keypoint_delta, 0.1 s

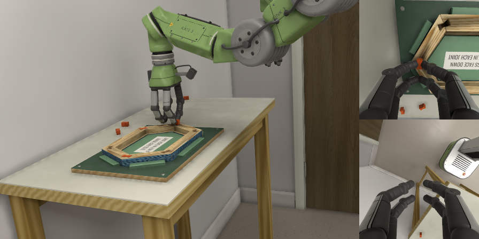R 330 215 1541, 0 100 0, 5 0 -100, 17, tips 18 -17 147, 18 16 147, -18 16 146, -18 -17 147. L -55 279 1080, 0 100 0, -44 0 -90, 3, tips 19 10 146, 18 -9 146, -18 -6 145, -18 6 145. Base. Camera 326, -2 25 97, 100 9 0

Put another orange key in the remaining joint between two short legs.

R500500500t500500500i500500500m500501501r500500500 L500503499502499505498499496t500498499i500503499m500502499r500498499 B500500500
